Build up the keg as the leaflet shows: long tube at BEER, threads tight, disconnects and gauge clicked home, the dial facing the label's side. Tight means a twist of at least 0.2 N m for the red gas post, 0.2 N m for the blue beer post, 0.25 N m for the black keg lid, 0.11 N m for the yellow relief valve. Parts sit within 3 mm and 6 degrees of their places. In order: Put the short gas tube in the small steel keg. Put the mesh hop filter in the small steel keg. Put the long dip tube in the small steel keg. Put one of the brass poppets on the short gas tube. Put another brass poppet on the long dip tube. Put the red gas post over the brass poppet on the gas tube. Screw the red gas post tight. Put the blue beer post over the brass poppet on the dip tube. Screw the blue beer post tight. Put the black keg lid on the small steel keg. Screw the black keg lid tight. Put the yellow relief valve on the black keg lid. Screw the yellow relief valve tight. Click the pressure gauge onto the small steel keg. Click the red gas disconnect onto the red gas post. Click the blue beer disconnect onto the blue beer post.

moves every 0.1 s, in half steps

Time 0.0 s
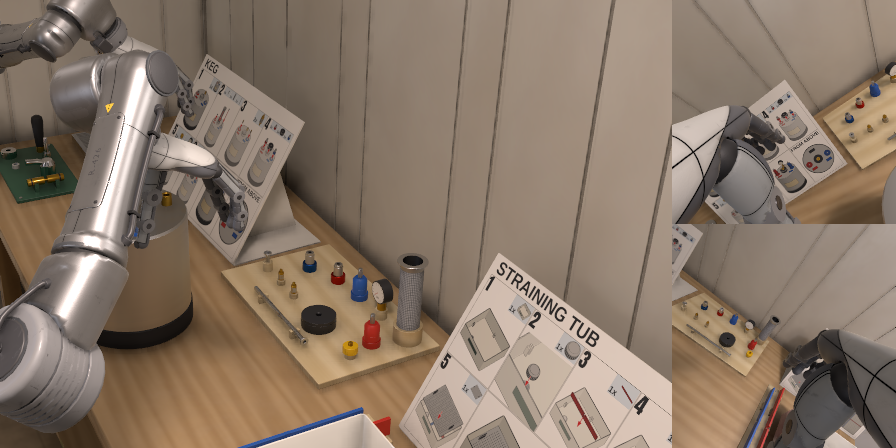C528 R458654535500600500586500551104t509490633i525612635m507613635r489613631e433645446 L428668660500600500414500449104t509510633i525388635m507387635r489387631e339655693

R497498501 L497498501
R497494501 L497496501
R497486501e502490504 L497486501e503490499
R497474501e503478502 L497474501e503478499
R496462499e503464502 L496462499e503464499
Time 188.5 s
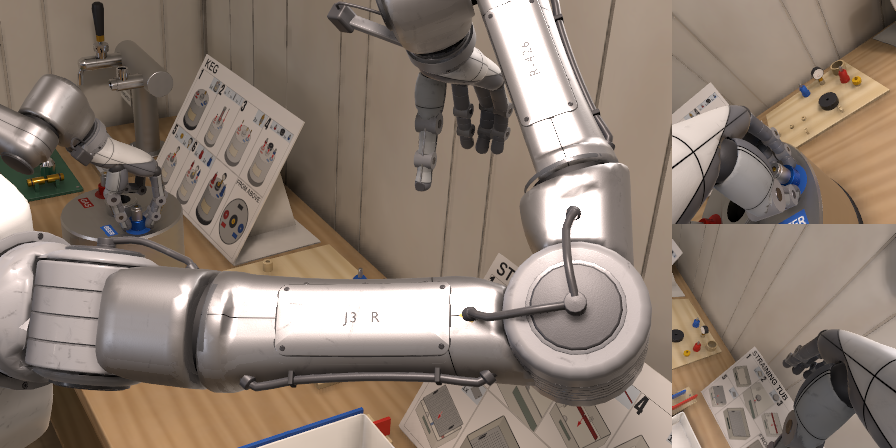C528 R534609494500600500558500581104t509490633i525612635m507613635r489613631e547600403 L429688601498600500416499445017t516466634i525432635m506433635r489455564e323608582

L497498501499576497500t500480493m500510496r500499497e522432500
L497498501498562499500t500480493
L496498502500556500500t500480493r500499499e539458507
L496498502500562500500t500480493i497512496e524512511
L497498501499570502500t500480493e514560514
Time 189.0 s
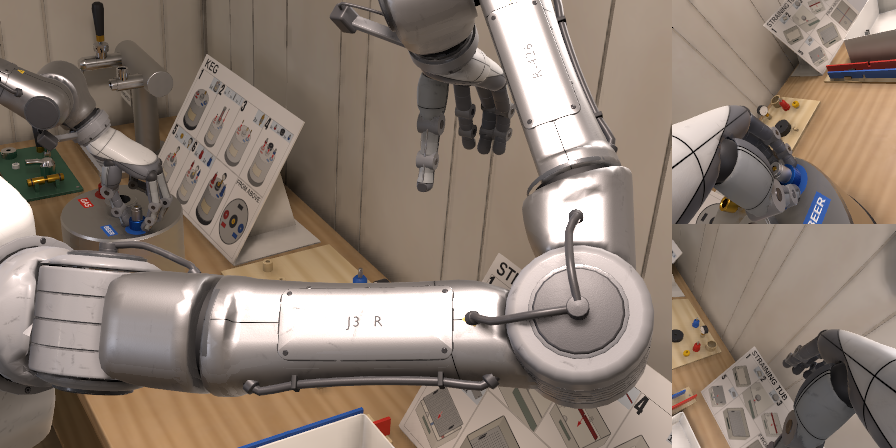C528 R535609493500600500558500581104t509490633i525612635m507613635r489613631e548601403 L429688602500600501401500512017t516465634i527432635m507432635r489454560e329598583

L496498499497576501500t500480493
L497498501497586501500t500480493
L497498501499598502500t500480493
L497498501499606502500t499481493e594546525
L497498501499608502500t499481493
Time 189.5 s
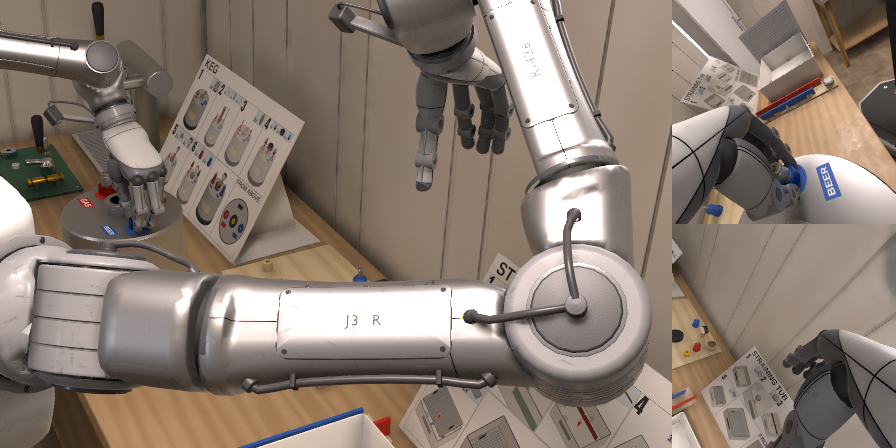C528 R534609494500600500558500581104t509490633i525612635m507613635r489613631e548601403 L429688602500600501432500574017t516465633i526432635m507432635r489454560e342612588

L497498501499610502500t499481493e610526516
L498498499501606503500t499481493e610510509
L498498499501574503500t499481494
L496496499501534503500t499481493
Lt499481493i498514495
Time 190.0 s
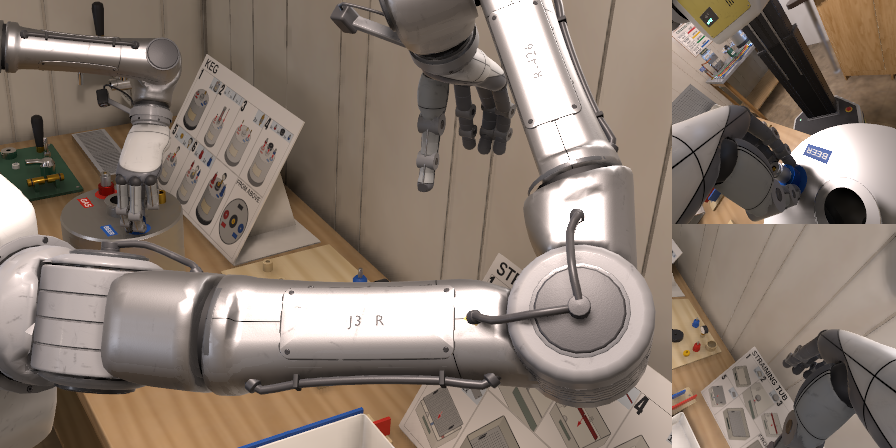C528 R535609494500600500558500581104t509490633i525612635m507613635r489613631e547601403 L430688602501600500507500600017t516465634i525432635m506433635r489454560e360615589

Lt499480493
Lt498481493
Lt498485495i499510497m500507497
L497498501500498500500t499495499i500504499m500502499
L497498501500494500500t500501500i500499500m500499500
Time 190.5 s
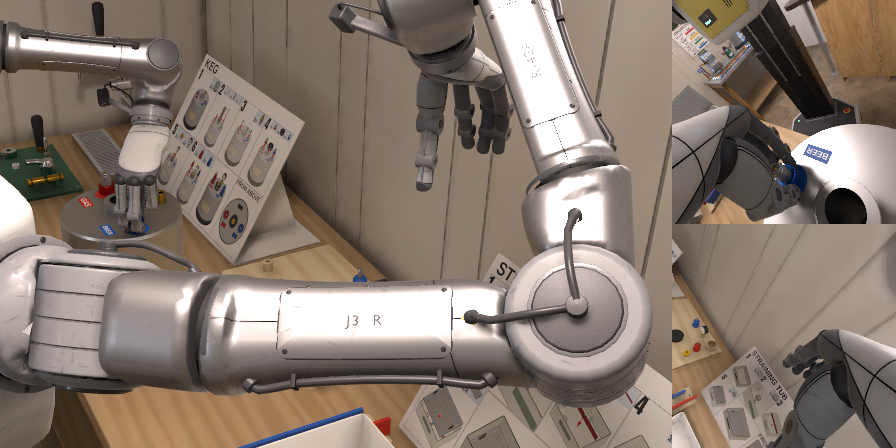C528 R535609494500600500558500581104t509490633i525612635m507613635r489613631e547601403 L429688602500600500507500600017t516465633i526431635m506433635r489454560e361615589

Re501502506 L497498501500478500500e493494500
L497498498502458501500t500501500i499500500m500499500
L497498498502426501500t500501500i499500500
L496498499501396498500t500503500i500498500m500498500e411484493
L496498499499382497500t499503500i500497500m500497500
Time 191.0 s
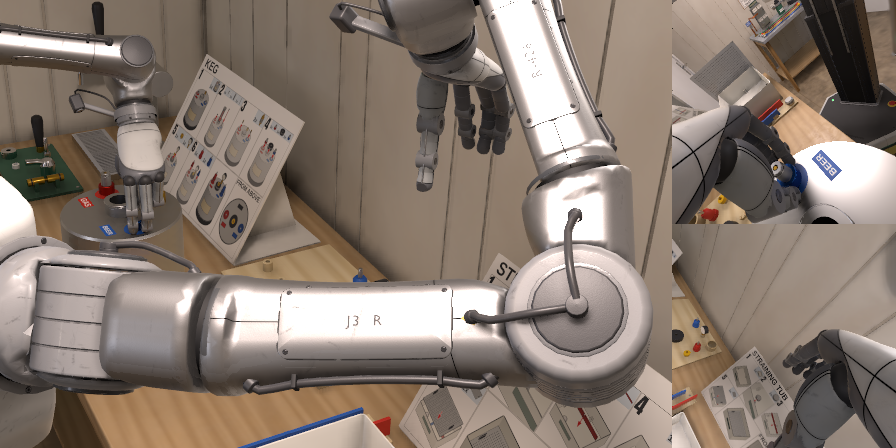C528 R535609494500600500558500581104t509490633i525612635m507613635r489613631e547601403 L429688602499600501458499591022t516468634i525429636m506430635r489454560e348612589

L495498497499386497500e405464480
L498498496499426497500i500498499
L501498496501470496500
L501498498t500501500i500500499r500502505
Li500500501m501499500r500501506
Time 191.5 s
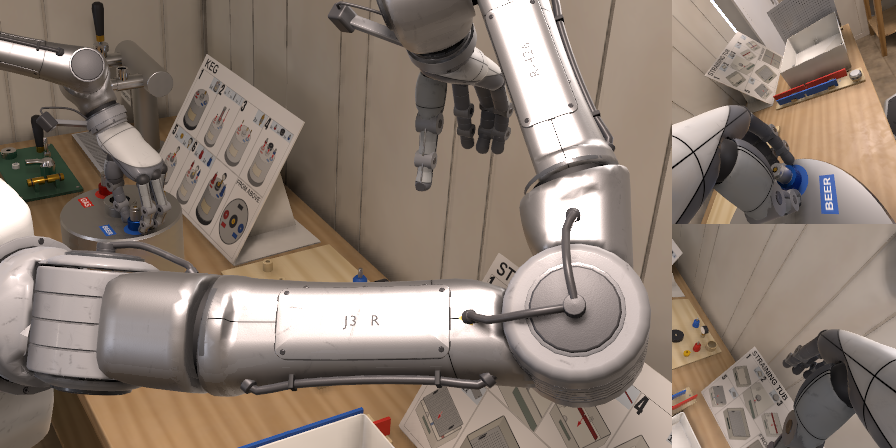C528 R535609494500600500558500581104t509490633i525612635m507613635r489613631e547601403 L429688602499600500417499556028t515470634i526426635m506428635r489454561e335607586

Lt500502500r500501506
Lr500501506
L496498495
Lr500501504
hold
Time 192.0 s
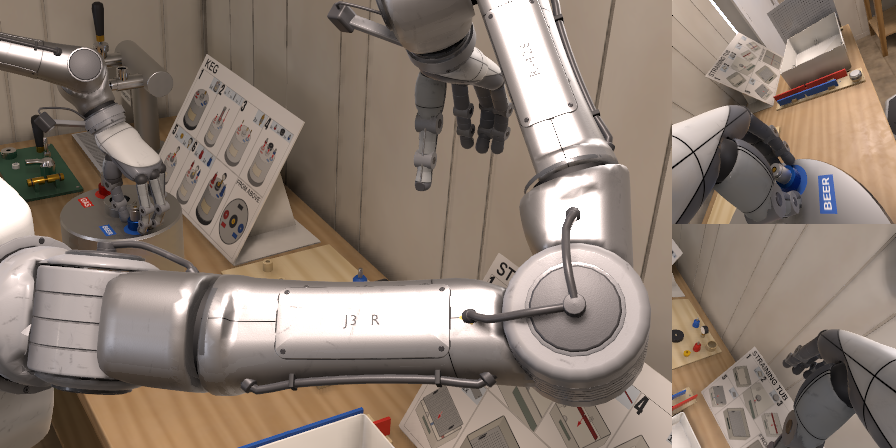C528 R534609494500600500558500581104t509490633i525612635m507613635r489613631e547601403 L429688601500600500417500556030t515472634i526426636m507427635r489456570e335607586

L498498499
hold
hold
Lt500498500i500505499m500503500
Lt501495500i500507499m500507500
Lt501491500m500510500
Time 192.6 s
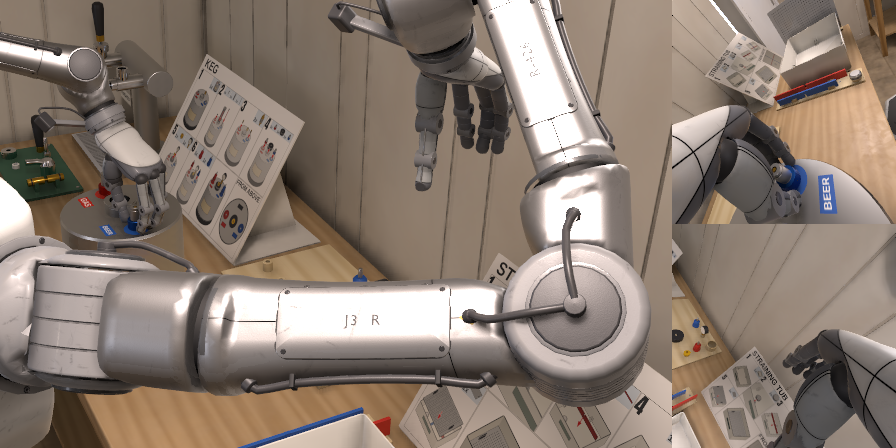C528 R534609494500600500558500581104t509490633i525612635m507613635r489613631e547601403 L429688601500600500417500556025t515470634i526430635m507429635r489457571e335607585

Lt501491501i500505500m500505500
Lt500496499i499503499m499502498r500500499
L497500498500502500500t501481493i498509497m499509495r500500497
L497500498500504500500t503470486i498515494m499515492
L498498499500508500500t502477491i498512496m500512495r500500497
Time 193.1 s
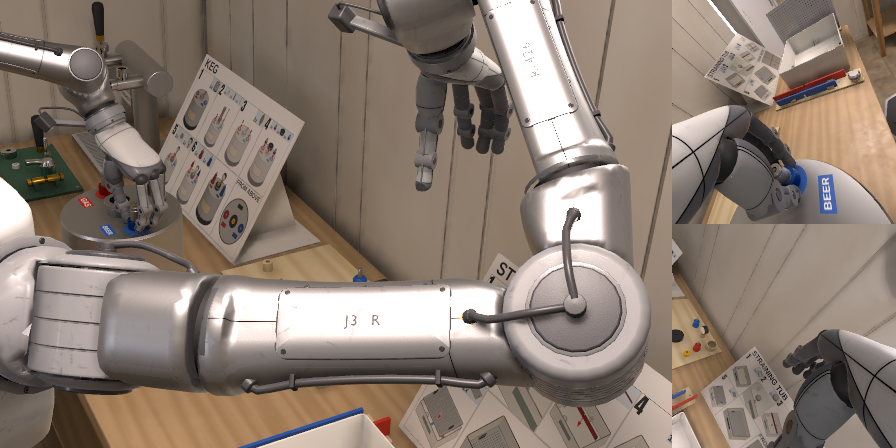C528 R534609494500600500558500581104t509490633i525612635m507613635r489613631e547601403 L429688601500600500418500557017t516466634i525432635m506432635r489457569e335607586

L498498499500520500500t502476491i498514496m500514495r500500497
L499498497500532500500t502473489i497516495m499516494r500500497
L499498497500538500500t503469487i498519494m499517493r500500497
L498498499500540500500t504465484i497520492m499518491r500499497
L498498499500532500500t503465484r500499497e538506508
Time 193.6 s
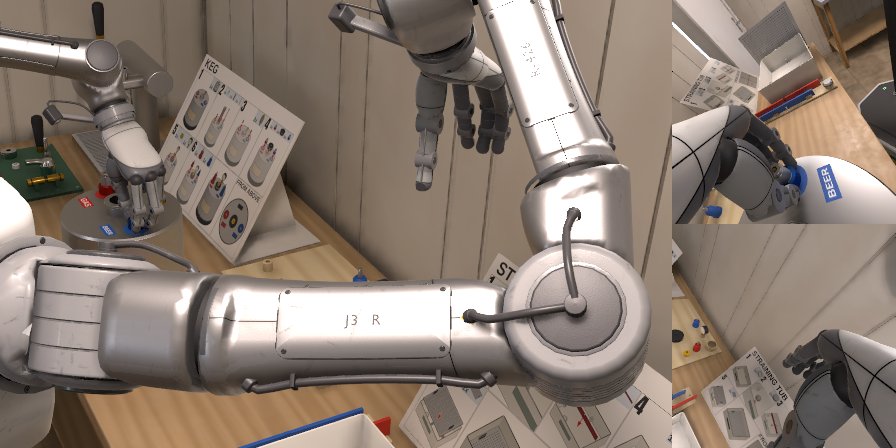C528 R534609494500600500558500581104t509490633i525612635m507613635r489613631e547601403 L429688602501600500436500576016t516465633i526433635m505434635r489456565e340611587

L497498498499522502500t503465484m500517492r500499497
L498498496501514503500t503466484r500499497
L498498496502508501500t503466484i497521492m501516492
Lt503466484r500499499
L497498498500502500500t503466484r500499499
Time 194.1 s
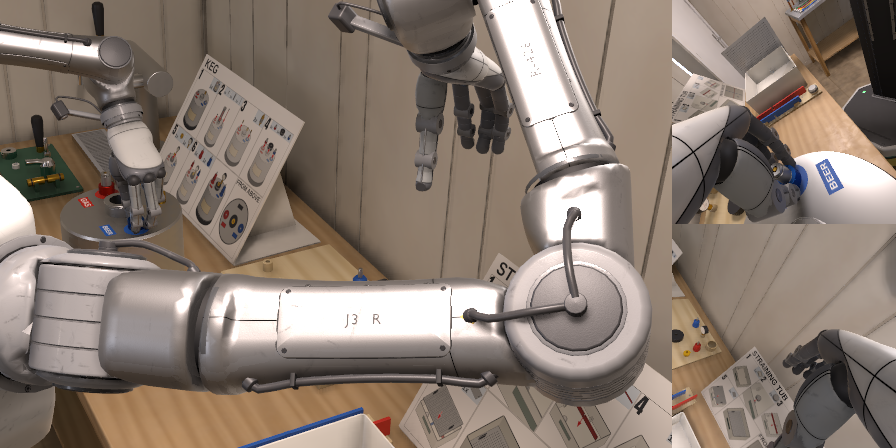C528 R534609494500600500558500581104t509490633i525612635m507613635r489613631e547601403 L429688602500600500445500583016t516465633i525432635m505435635r489455561e344610588

Lt502466484
Lt502466484
Lt501474489i498516494m501512494
L495498497500498500500t500491497i500506498m500504498
L495498497500494500500t500501500i500499500m500499500
L497498498502478501500
